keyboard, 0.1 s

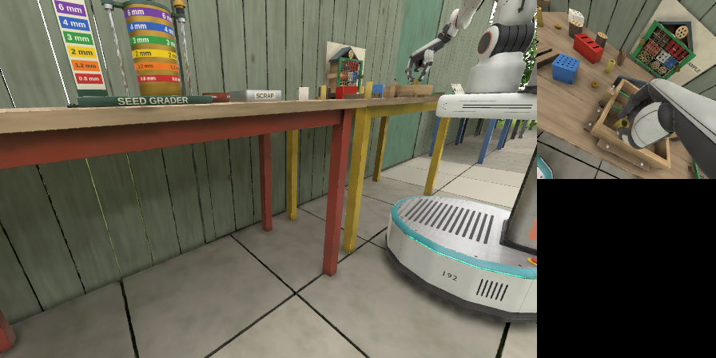R 838 -95 1380, -5 100 -2, -61 -1 79, 17, tips 21 47 176, 33 85 178, 8 85 177, -14 61 79, -31 59 72. Base. Camera 807, -1 33 94, 100 2 0

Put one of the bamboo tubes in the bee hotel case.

> f5 x15
